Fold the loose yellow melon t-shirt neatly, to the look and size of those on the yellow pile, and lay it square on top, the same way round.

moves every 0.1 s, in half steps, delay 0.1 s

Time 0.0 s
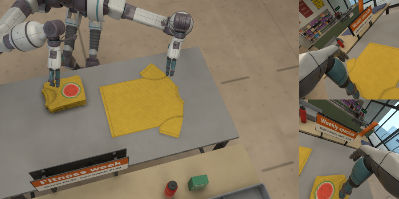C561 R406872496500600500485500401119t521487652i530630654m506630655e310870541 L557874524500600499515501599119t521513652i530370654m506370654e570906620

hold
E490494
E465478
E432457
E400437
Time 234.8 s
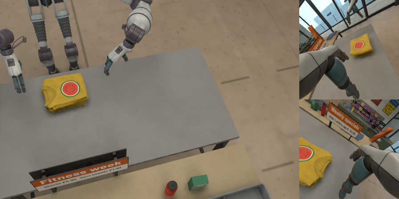C561 R349895499500600500527500404119t521486652i529630653m506630655e234871554 L480893530500600500577500564119t521514652i530373654m506370655e515882646

L505498506500498500500
hold
hold
hold
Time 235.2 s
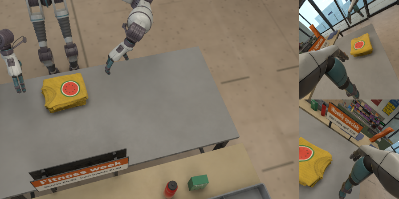C561 R349895499500600500527500404119t521486652i529630653m506630655e234871554 L481893531500600500576500565119t521514652i530373654m506370655e516881648

hold
hold
hold
hold
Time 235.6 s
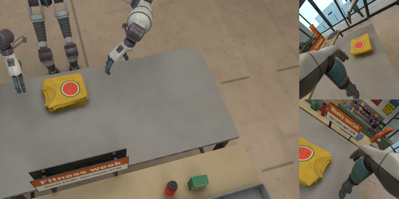C561 R349895499500600500527500404119t521486652i529630653m506630655e234871554 L481893531500600500576500565119t521514652i530373654m506370655e516881648

hold
hold
hold
hold
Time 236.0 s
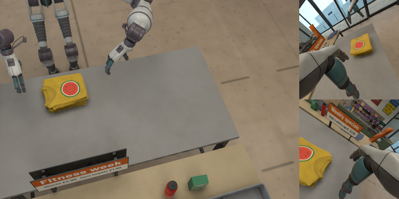C561 R349895499500600500527500404119t521486652i529630653m506630655e234871554 L481893531500600500576500565119t521514652i530373654m506370655e516881648

done
